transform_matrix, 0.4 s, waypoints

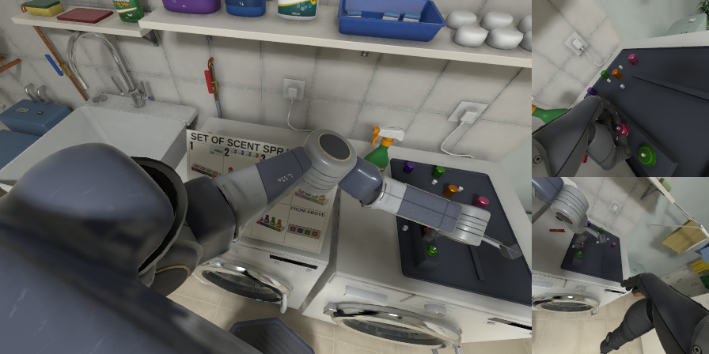R 344 -343 255, 0 0 -100, 100 0 0, 96, tips 15 -12 123, 21 106 124, 4 106 125, -13 107 122, -28 104 102. L 600 -130 67, 0 0 -100, -100 -3 0, 8, tips 18 -30 106, 18 -63 109, 7 -44 67, -10 -40 60, -21 -40 54. Base. Head 39 52. Camera 92 45 677, 48 39 -79, 63 -78 0
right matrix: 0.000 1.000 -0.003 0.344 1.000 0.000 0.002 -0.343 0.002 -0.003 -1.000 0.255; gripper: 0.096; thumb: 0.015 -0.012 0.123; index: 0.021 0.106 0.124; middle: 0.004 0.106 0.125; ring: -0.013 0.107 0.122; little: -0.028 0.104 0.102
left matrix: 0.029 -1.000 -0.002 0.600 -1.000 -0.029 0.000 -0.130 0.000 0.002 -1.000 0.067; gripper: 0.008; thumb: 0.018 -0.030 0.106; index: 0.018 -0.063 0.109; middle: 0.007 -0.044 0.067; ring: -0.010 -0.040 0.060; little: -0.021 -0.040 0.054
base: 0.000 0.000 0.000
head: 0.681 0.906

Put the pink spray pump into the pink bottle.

right matrix: 0.000 1.000 -0.001 0.344 1.000 0.000 0.001 -0.342 0.001 -0.001 -1.000 0.256
left matrix: 0.029 -1.000 -0.002 0.601 -1.000 -0.029 -0.001 -0.116 0.001 0.002 -1.000 0.137; gripper: 0.000; thumb: 0.017 -0.034 0.104; index: 0.019 -0.055 0.104; middle: 0.007 -0.044 0.064; ring: -0.010 -0.041 0.057; little: -0.021 -0.041 0.052
base: 0.000 -0.001 0.000
